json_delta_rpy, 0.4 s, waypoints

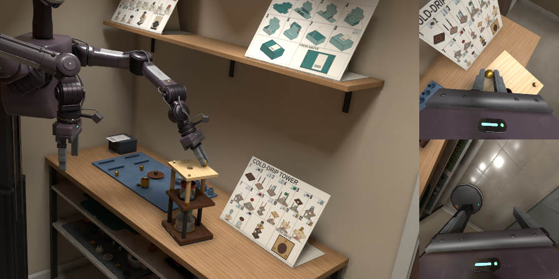R 268 -396 415, 0 0 -100, 0 -100 0, 110. L 678 -24 303, 55 -19 -81, -32 -95 0, 19. Base. Camera 674 -1743 997, 1 94 -33, 99 3 10

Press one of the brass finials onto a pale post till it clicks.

{"right": {"position": {"x": 0.4, "y": -0.1, "z": -0.1}, "rotation": {"roll": -0.1, "pitch": 0.0, "yaw": 0.0}}, "left": {"position": {"x": 0.1, "y": 0.7, "z": -13.7}, "rotation": {"roll": 0.1, "pitch": 0.4, "yaw": -0.1}, "grip": 0.00}}
